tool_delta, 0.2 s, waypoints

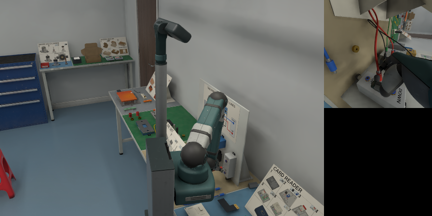R 362 1107 1393, 73 65 20, -38 14 91, 1, tips 18 35 105, 19 57 108, 7 45 63. Base. Camera 2063, 0 44 90, 100 0 0

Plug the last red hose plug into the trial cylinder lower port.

R508501510500500501499t503521488i505478484m500499501 B500500500
